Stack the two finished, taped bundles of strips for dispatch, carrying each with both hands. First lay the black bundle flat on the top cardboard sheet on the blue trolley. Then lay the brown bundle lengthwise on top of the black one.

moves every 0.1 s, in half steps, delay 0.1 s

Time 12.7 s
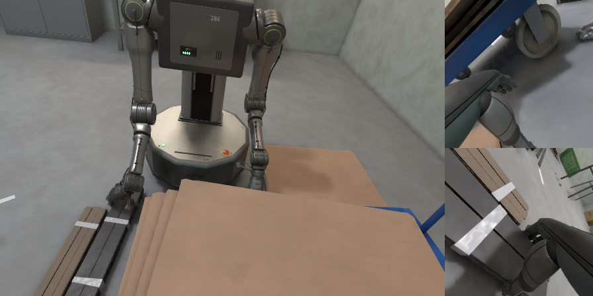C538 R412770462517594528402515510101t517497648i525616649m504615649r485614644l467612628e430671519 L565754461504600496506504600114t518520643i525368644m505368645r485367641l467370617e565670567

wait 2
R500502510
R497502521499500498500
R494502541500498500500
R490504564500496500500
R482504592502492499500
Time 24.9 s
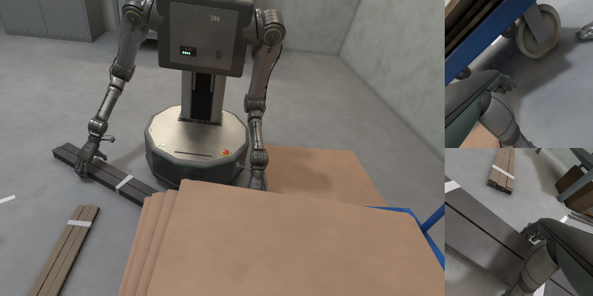C538 R352770523502599512456512411114t518480643i525632644m505632645r485633640l467630618e387655595 L565754461504600496506504600114t518520643i525368644m505368645r485367641l467370617e565670567

R384498557503500508500
R401498550502500506500
R412498545502500506500
R423498540
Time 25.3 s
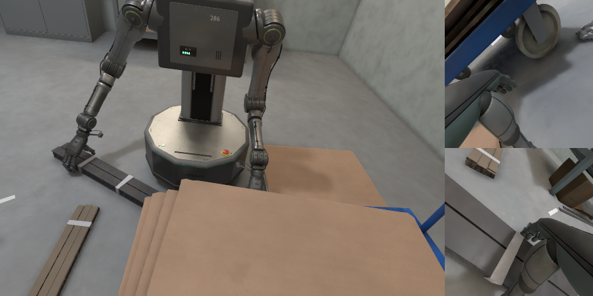C538 R334770532499599514456512411114t518480643i525632644m505632645r485633640l467630618e376650593 L565754461504600496506504600114t518520643i525368644m505368645r485367641l467370617e565670567

R430498535
R438498530502500503500
R454498521
hold
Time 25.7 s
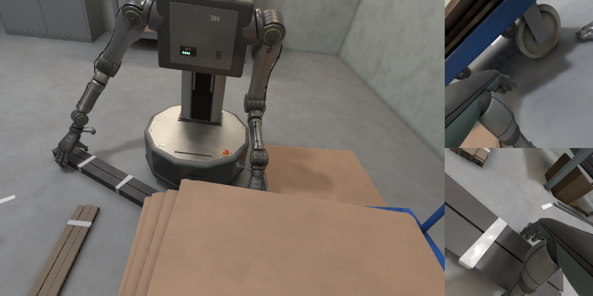C538 R322770538497599515456512411114t518480643i525632644m505632645r485633640l467630618e371647590 L565754461504600496506504600114t518520643i525368644m505368645r485367641l467370617e565670567

hold
hold
hold
R502498503500502500500i500499501m500499501l500494504
R506498506498504501500t500504503i500496503m500495503r500496503l500491506
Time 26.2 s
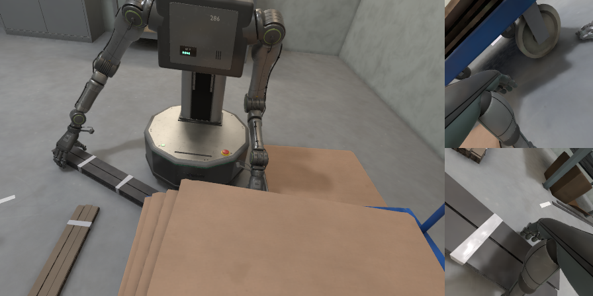C538 R320770539496599515456512411114t518480643i525632644m505632645r485633640l467630618e369647589 L565754461504600496506504600114t518520643i525368644m505368645r485367641l467370617e565670567

R507498507498506501500t500507504i500492504m500492503r500493504l500490506
R507498507500506500500t500510505i500489504m500490503r500490504l500491505
Rt500511503i500489502m500489501r500489502l501493503
R504498502t500502501i500491501m500490501r500489501l501493503
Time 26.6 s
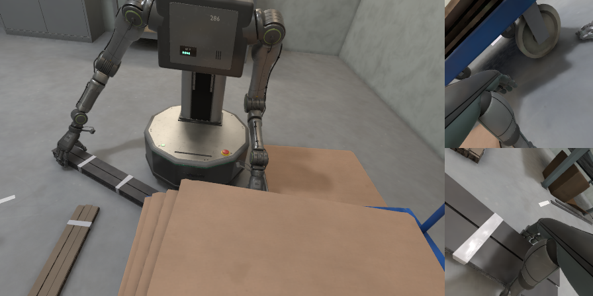C538 R321770540497599515453512412114t518485646i525624648m505624649r485626644l466619625e370647591 L565754461504600496506504600114t518520643i525368644m505368645r485367641l467370617e565670567

Rt500499500i500491500m500490500r500490500l500493503
Ri500491500m500490500r500490500l500493503
Rt501503501i500501500m500501500r500494500l500498501
Rt501516504i500498501m500501500l500502499
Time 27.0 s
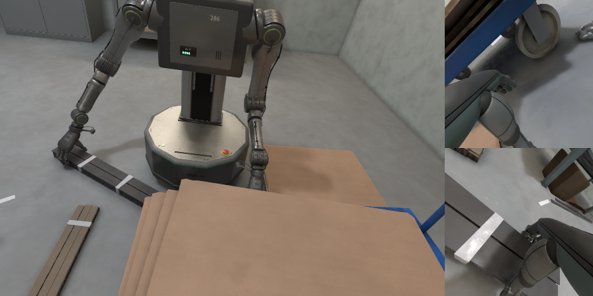C538 R321770540497599516453512413109t517486646i525613649m505613649r485613645l467611628e370647591 L565754461504600496506504600114t518520643i525368644m505368645r485367641l467370617e565670567

Rt501527506i500492502m500498500r500498500
Rt501533505i500485501m500493500r500496500
Rt501531504m500492500l500501500
R499500498t501530504r500494501
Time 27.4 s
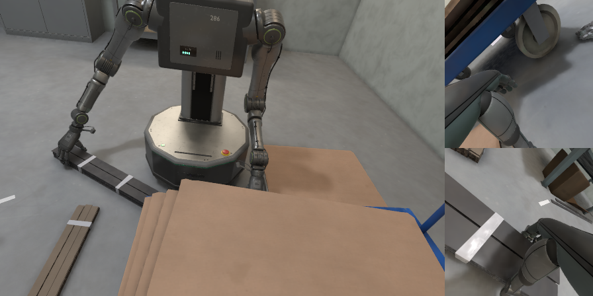C538 R321769540497599516453512413106t518490648i525613650m505614649r485612644l467610628e370647591 L565754461504600496506504600114t518520643i525368644m505368645r485367641l467370617e565670567

R487500499t500528504i500484501l500499500
R474500498498498501500l500498501
R462500497501496502500
R452500496501492502500i499486501r500495500l500501500
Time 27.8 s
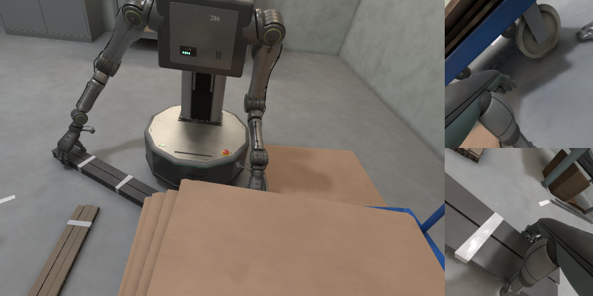C538 R320770540497599515453512412104t519491648i525612649m505613649r485612645l467610628e370647590 L565754461504600496506504600114t518520643i525368644m505368645r485367641l467370617e565670567

R449500496501492502500t498530504l500499500
R449500496500492500500t497529504l500501500
R447500490500490500500
R441500477498488501500t495529504r501495500
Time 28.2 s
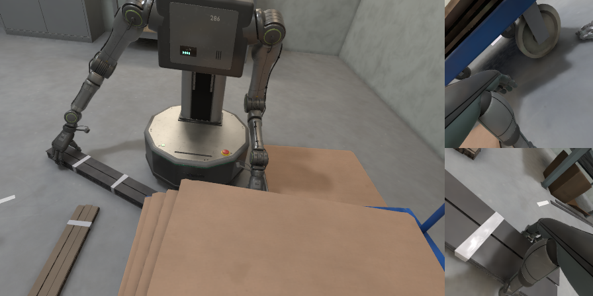C538 R313770539496599516457513411104t521490648i525613649m505612649r485611645l468609629e366647584 L565754461504600496506504600114t518520643i525368644m505368645r485367641l467370617e565670567

R435500464498486501500
R442498447498484501500t493529504
R469498422499482503500
R505500400500480500500t492530504m501494500
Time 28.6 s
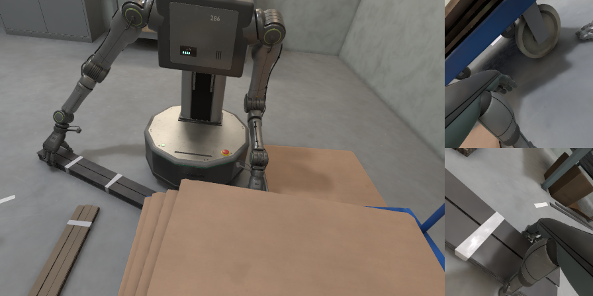C538 R303770535495599515463512408104t521490648i524612649m504612649r485610645l468609629e361648571 L564754461504600496506504600114t518520643i525368644m505368645r485367641l467370617e565670567

R544500393498480501500
R569500395497484499500
R586500410499486498500t502531505 L500500500
R594498417499488498500
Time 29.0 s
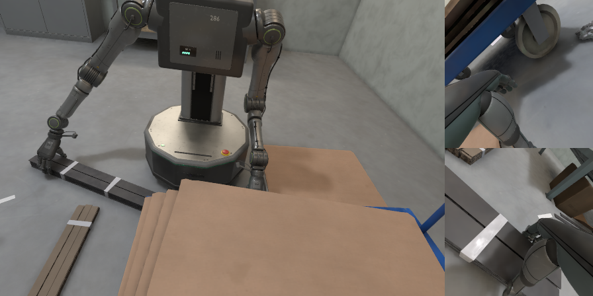C538 R306770520493599515471512405105t513490647i523613649m504612649r485610645l468609629e361650565 L564754461504600496506504600114t518520643i525368644m505368645r485367641l467370617e565670567

R598500427499490498500t504530505i502485502
R601500432499490498500
R603500435 L500498500
R612500434499492498500t504529505r500495500
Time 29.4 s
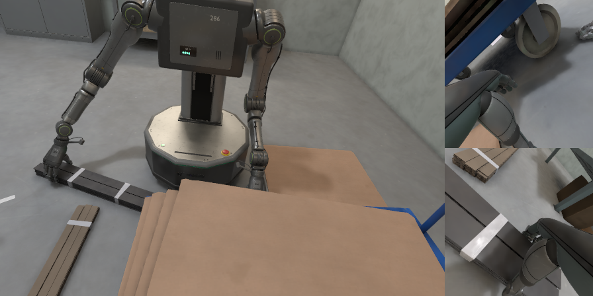C538 R320770508492599514476512404105t514490647i523613649m504612649r485610645l468609629e366653569 L565754461504600496506504600114t518520643i525368644m505368645r485367641l467370617e564670567

R618500435501492497500
R625500435
R627500434499494498500t505529505
R629500434500494500500
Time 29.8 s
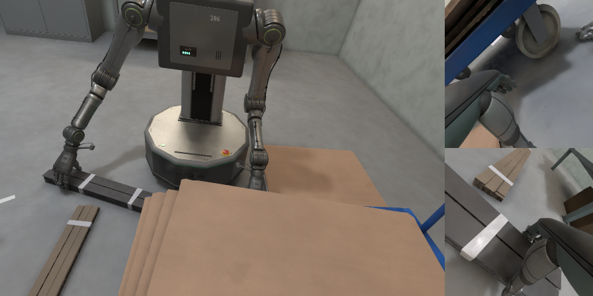C538 R337769498492599514480512403105t515490647i523614649m504613649r485610644l468609629e374657571 L564754461504600496506504600114t518520643i525368644m505368645r485367641l467370617e564670567

R629500437
R631500440499496498500
R633500446
R633500454
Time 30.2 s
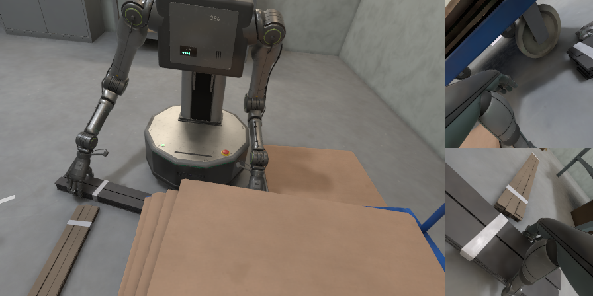C538 R357769488491599514482512402105t515490648i523614649m505613649r485610644l468609629e386663571 L565754461504600496506504600114t518520643i525368644m505368645r485367641l467370617e565670567

R636500459
R636502466t506528505m500493500r499495501
R638502469
R637500475
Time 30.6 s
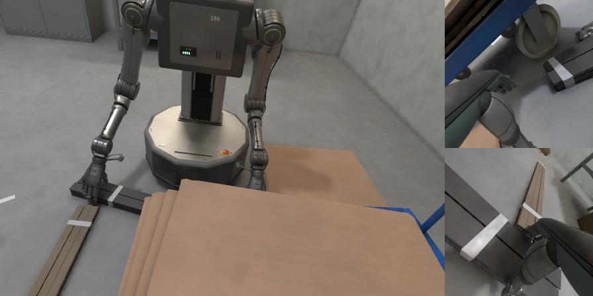C538 R378769481492599514483512402105t515490648i523614649m504613649r485610645l468609629e400668569 L565754461504600496506504600114t518520643i525368644m505368645r485367641l467370617e564670567

R635500478
R620502481r500496500
R601502485
R574502488
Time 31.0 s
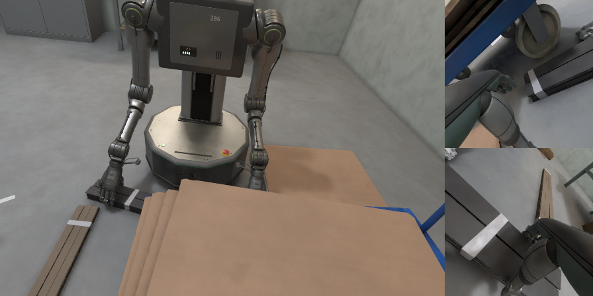C538 R399769477492599513483512402105t516491648i523614649m504613649r484610645l468609629e417671568 L565754461504600496506504600114t518520643i525368644m505368645r485367641l467370617e564670567

R553502493
R531502496
Rt506528504i502483501
hold
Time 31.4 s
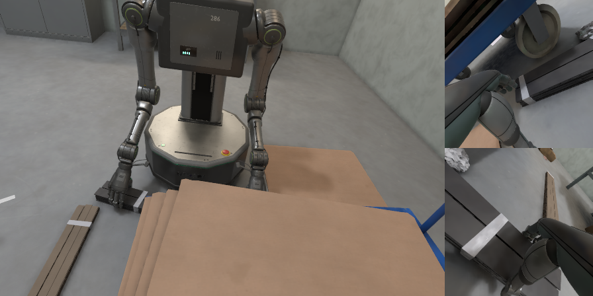C538 R409769475492599513483512402105t517491648i524614649m504613649r484610645l468609629e425672567 L565754461504600496506504600114t518520643i525368644m505368645r485367641l467370617e564670567

R506502501
Rt503526504m499492500r500495500
hold
R503500501t501513503i501491501m500496500r500498500l500501500 L497500499498502501500
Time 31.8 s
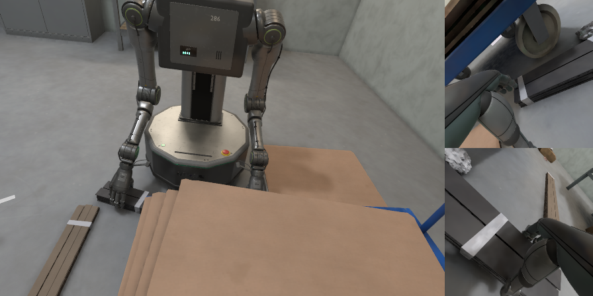C538 R410769475492599513483512402103t518492648i524614649m504613649r484610645l468609629e426672567 L565754461504600496506504600114t518520643i525368644m505368645r485367641l467370617e565670567

Rt500501500i500501500m501500500r500501500l500501500 L493504497496506501500
Rt500501500m500501500 L486508493493512500500
Rt500501500i500501500m500501500r500501500 L475512485488518501500
R497500502t501500499m500501500r500501500l500502499 L466516475487524502500
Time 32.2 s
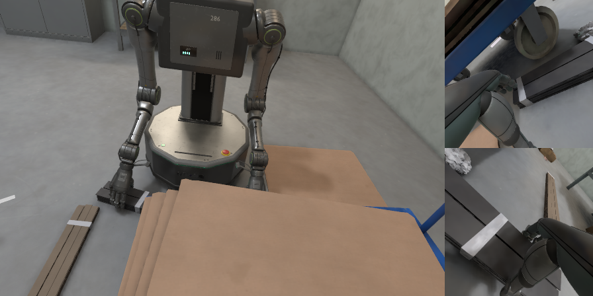C538 R410769475492599513483512402107t518490648i524616649m505614649r484611645l468610629e426672567 L564755460504600494509505599114t518520643i525368644m505368645r485367641l467370617e564670567

R493500504498502497500i500501500m500501500r500502500 L460520466487526502500
R481500508493504493500t500494497i500505500m500505500r500505500l499506498 L461522456487522502500
R470498513488506489500t500492497i501506500m500509500r500508500l500505498 L464522450489516502500
R462498519483508485500i501508499m500510499r501508500l499511495 L467520445493510500500
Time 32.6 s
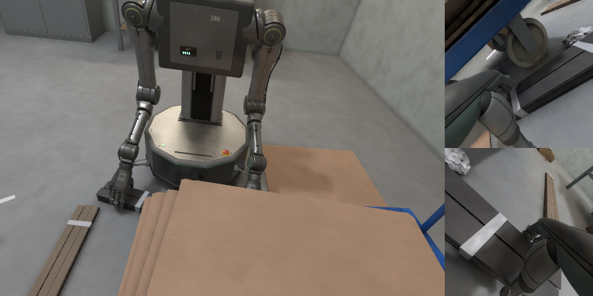C538 R409770476494599512482511402111t518489646i524618649m505616650r484614645l468610629e425672568 L557758455502599486522513597114t518520643i525368644m505368645r485367641l467370617e564671562

R457498519480510482500r501510499l499511495 L474516440
R454498521479510480500l499507497 L477516438t500497502i500504502m500503502r500504502l500504503
R454498521479510480500t500501501l499506497 L482518437t500493504i500507504m500507504r500507504l500507505
R459498518482510483500t500502502i500499501m500496501r500493501l500495503 L484526448504500499500t500490505i500510505m500510504r500510504l500508506
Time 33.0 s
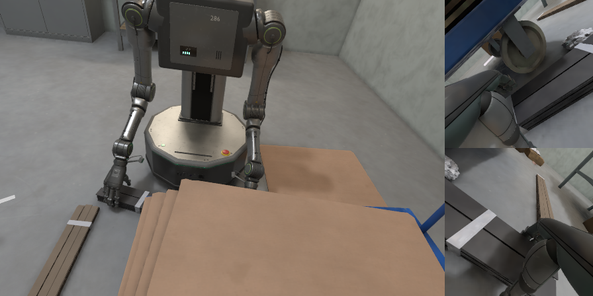C538 R403769478503600502478503402114t518483644i525626648m504626649r485626644l467621623e417670573 L553762445501599483527516595114t518520643i525369645m505368645r485368641l467371618e563673552

R470498516487508487500t500506503m500493501r500489501l500492504 L491534465514500495500t500489503i500511503m500511502r500511502l500508505
R478498510490506492500t500508503m500490500r500490501l500490505 L495536482518500495500t500489502i500511501m500510501r500511501l500508504
Rt500510502i500501500m500489500r500491500l499501500 L499528491517500496500t500492501i500510500m500510500r500510500
Rt500510501m500489500r500491500 L499518496511500498500t500497500i500509500m500510500r500510500
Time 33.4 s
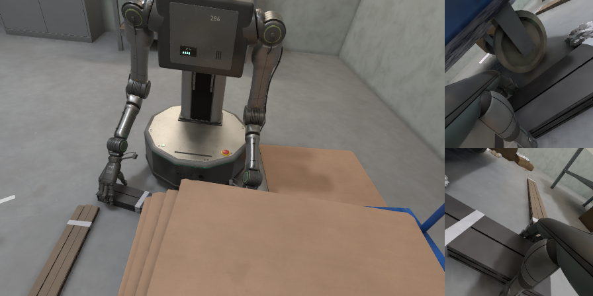C538 R398769480511599493474496404114t518486647i525624648m505620649r485618645l468616626e410668577 L551766438502599488527511596110t518508648i525382650m505380649r485380645l467380624e562674541

Rt499504501m501500500r500501500l499501500 Lt500501500i500498500m500505500r500499500
Rt499509502i500494502m500498500r500502500l499502499 Lt500487502i500503501m500499500r500501500l500503502
Rt499521503i500489503m500495500l499500500 Lt500474502i500509501m500501500r500501500l500504502
Rt500529503i499485503m500491500r500495501l500498501 Lt501467501i500516501m500506500r500504500l500504502
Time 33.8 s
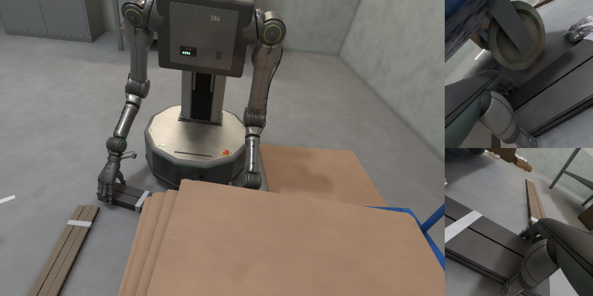C538 R397769480512599492473495404108t519494648i525624648m505615649r485615645l467617626e410668577 L551769437504600494527505596102t518506648i525386649m505387649r485386645l467385626e562674537

Ri499489502m500490500r500493501l500497501 Lm500508500r500505501
Rt500527501i500490503m500488500 Li499517501m500509500
R502500499500500500500m500487500l500499501
Rl500506497 L501500502500500500500
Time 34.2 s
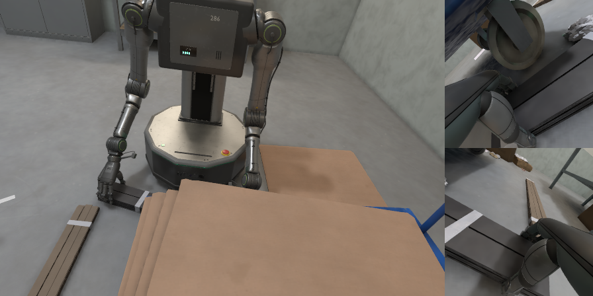C538 R397769480512599492473495404101t519498649i525619650m505615649r485615645l467616626e410668577 L551769438504600494527505596099t518502648i525386649m505386649r485386645l467389628e562674537

Rm500488500
hold
hold
R500496500 L500496500
R500492500 L501492502
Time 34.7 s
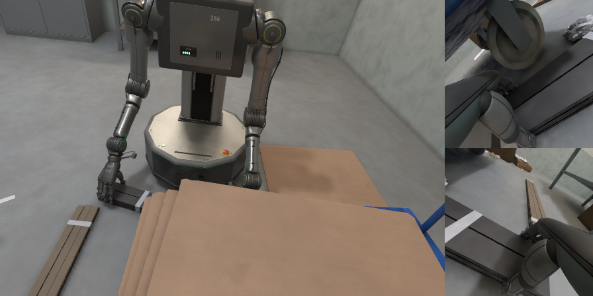C538 R397769480512599491473495404102t519497649i525620650m505614649r485614645l467622623e410668577 L551769438504600494527504596099t518503648i525387649m505386649r485386645l467389628e562674537

R501482494502498499500 L503482505500498500500
R502470492501496502500 L508472512498496501500
R505456482501492502500 L513462523498492501500
R506446477501490502500 L520454530499488503500t499470500r500504500
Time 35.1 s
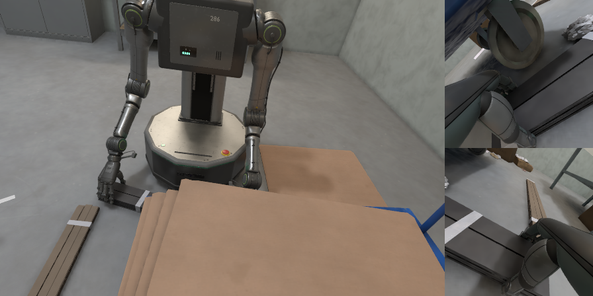C538 R397768480512599492474496404102t518497649i525619650m505614650r485614645l467622623e410668578 L551769439504600495527504596099t519503648i525387649m505386649r485386645l467389628e562674539

R511436471501486502500 L528452544499486503500
R515434468501484502500 L533444555499484503500
R520434465499484503500 L536442560498482501500
R521438467501484502500t499527501i500490502l500501499 L536444560498482501500
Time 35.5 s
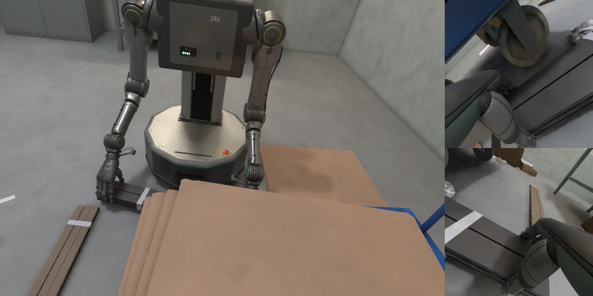C538 R399760476512599493481495402102t518497649i525619650m505614650r485614645l467622623e409668579 L556762446503600495519504598099t518503648i525387649m505386649r485386645l467389628e563673549

R521444471501486502500 L533452552498486501500
R519450478501488502500 L529458543498488501500
R514460485500492500500t500527501i500492502l500502499 L520466530498492501500
R509470489500494500500 L512472518
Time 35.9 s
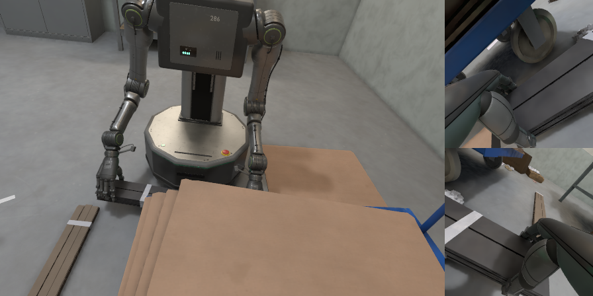C538 R403751471511599494490495401101t518497649i525618650m505614650r485614645l467623622e409668578 L561755455503600495510504599099t518503648i525387649m505386649r485386645l467389628e564671562

L507482510
hold
hold
hold
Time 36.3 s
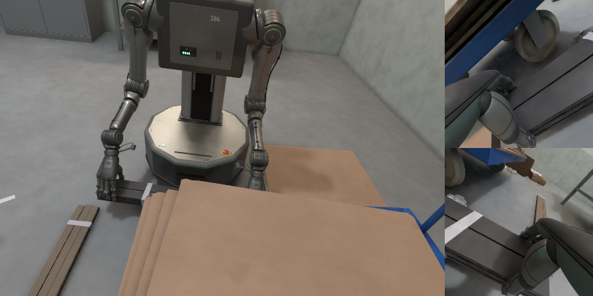C538 R404749470512599494492495400101t518498649i525619650m504614650r485614645l467624621e408668577 L563752457503600496508504600099t518503648i524387649m505386649r485386645l467389628e565671565

R502486499 L503486505498498501500
R505478497501498502500 L508478509
R512464492501496502500 L514466517498496501500
R518450490501494502500 L520452523500494500500
R527432489501494502500 L528432527499492498500
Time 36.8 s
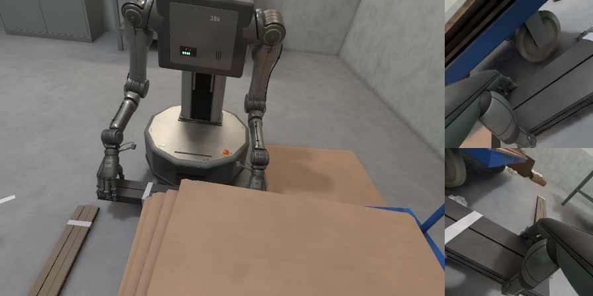C538 R405747469512599495494495400101t518498649i525619650m505614650r485614645l467624621e409668577 L564750459502600496507504600099t518503648i525387649m505386649r485386645l467389628e565670567

R532416490502494499500 L535414530
R537402494502494499500 L540396526497494499500
R538392499 L541384521
R539388505502498499500 L541374514499498498500t498470500i500517501r501505500
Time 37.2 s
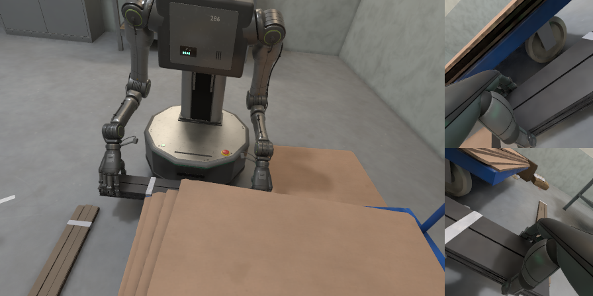C538 R409737468512599495497495400101t518498649i525619650m505614650r485614645l467624621e411668579 L568741463503600496504504600099t518503648i525387649m505386649r485386645l467389628e568667574

R539386507 L540372509
R540386509501502497500 L541370506
R541386511 L541372504498502497500
R544386511501502497500 L544372504
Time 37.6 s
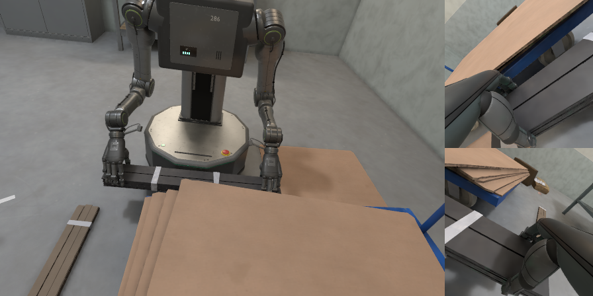C538 R416718468513599495498495400101t518498649i525619650m505614650r485614645l467624621e416668581 L576719465504600496502504600099t518503648i525387649m505386649r485386645l467389628e579664578

R548386506 L548374504
R556388493502498499500 L555380506499498498500
R561394476502496499500 L560388503499496498500
R563406450502492499500 L562406492499492498500
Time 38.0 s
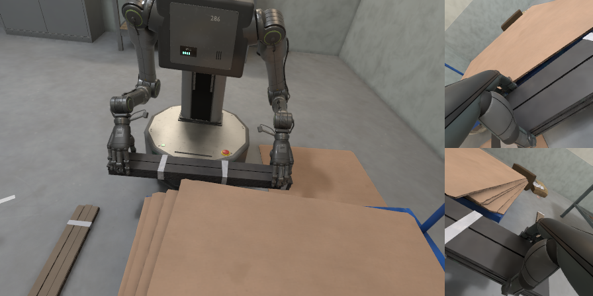C538 R424700469514599495498495400101t518498649i525619650m505614650r485614645l467624621e424669580 L584700466505600495502505600099t518503648i525387649m505386649r485386645l467389628e599658577

R560422425502490499500 L560424478500492500500
R554436405501490502500 L554440461500490500500
R548448393501490502500 L547450451499490498500
R544456386500490500500 L541458443499490498500
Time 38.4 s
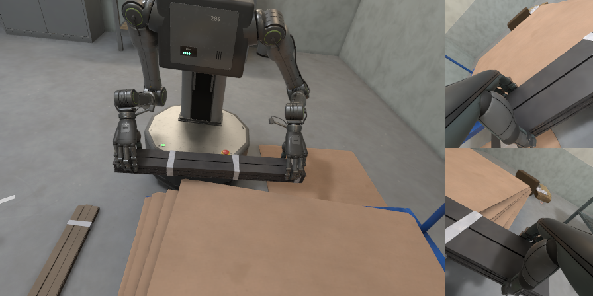C538 R435688459514599496502496400101t518498649i525619650m505614650r485614645l467624621e435673562 L594687463505600496497504600099t518503648i525387649m505386649r485386645l467389628e622648570

R541460383500490500500 L538460438497492499500
R541464383500490500500 L537464434497492499500
R541466383500492500500 L538466431497492499500
R542468384500492500500 L538468431499492498500
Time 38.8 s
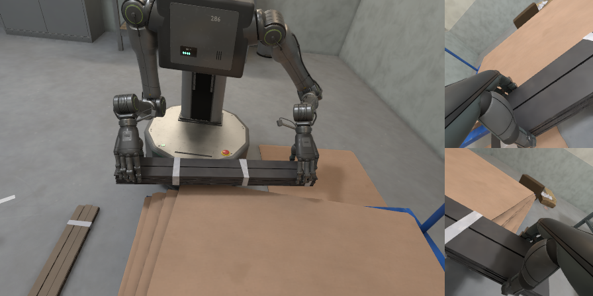C538 R441683442514599497508496400101t518498649i525619650m505614650r485614645l467624621e437674539 L600683455505600497493504600099t518503648i525387649m505386649r485386644l467389628e632643558

R544470383498492501500 L538470431497492499500
R547472384498492501500 L541472431497492499500
R548474385498492501500 L542474430497492499500
R552478388498492501500i500492502m500488499r501494501 L547476430
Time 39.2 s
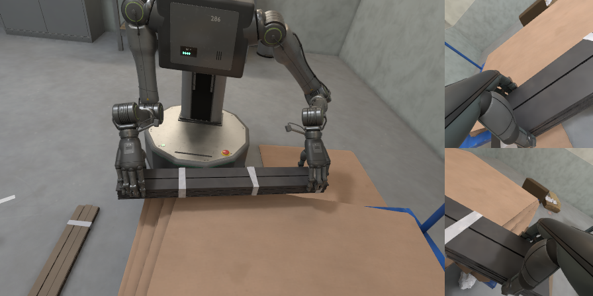C538 R450679420515599498513496401101t518498649i525619650m504614650r485614645l467624621e438670518 L608679442505600497487503599099t518503648i525387649m505386649r485386644l467389628e637640546

R556480390498494501500 L549478430497494499500
R561482391498494501500 L555482431496494498500
R565486393500494500500 L559484431496492498500
R570490397499494498500 L565488432
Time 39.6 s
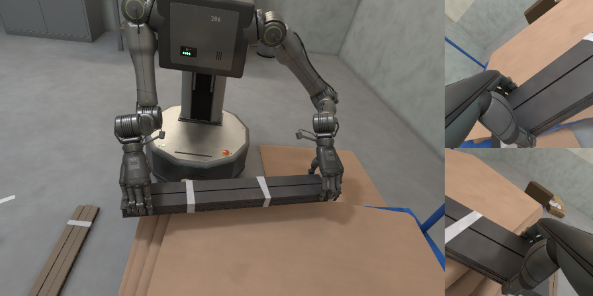C538 R459678401514599499518496402102t518498649i525620650m504614650r485614646l467624621e440665501 L616678430505600498483503598099t518503648i525387649m505386649r485386644l467389628e640637536

R574494399497494499500 L568492432497494499500
R578498404 L572496435
R581500406498496501500 L576500434496496498500
R586506410 L580506433496496498500
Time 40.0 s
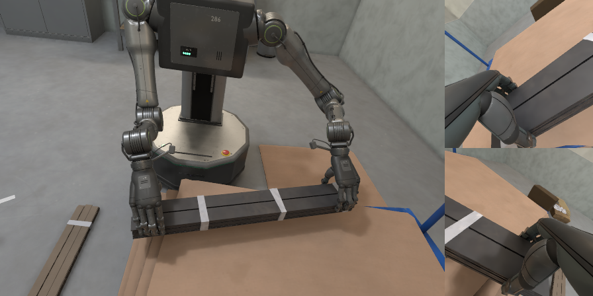C538 R471679384515599500521496402102t518498649i525620650m504614650r485614646l467624621e444657487 L627679418505600498479503598099t518503648i525387649m505386649r485386644l467389628e642633527

R588512416498498501500 L583512434
R588522423 L584520436496498498500
R585528430 L584528438
R573534443497500499500 L572534449
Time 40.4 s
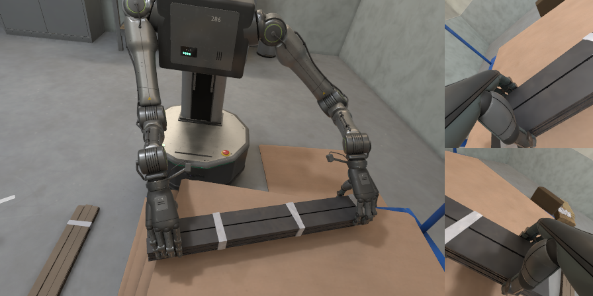C538 R486683369514599500523497403101t518498649i525620650m504614650r485614646l467624621e450646475 L641683407505600498477503597098t518503648i525387649m505386649r485386644l467389628e642632519

R557536459 L557536459
R538534474 L538532474496500498500
R523528484 L523526484
R510518493 L510518493
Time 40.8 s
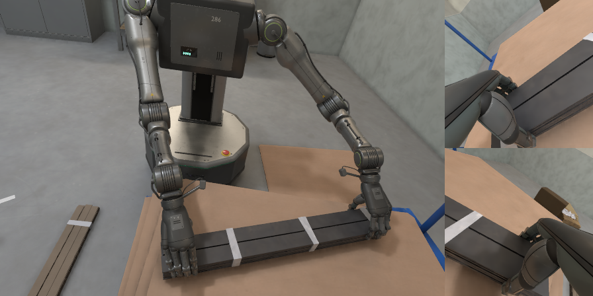C538 R497690361515599500524497403101t518498649i525620650m504614650r485614646l467624621e454638467 L652690399505600498477503597098t518503648i525387649m505386649r485386644l467389628e639633511

R503508498 L503508498
hold
hold
L499496503
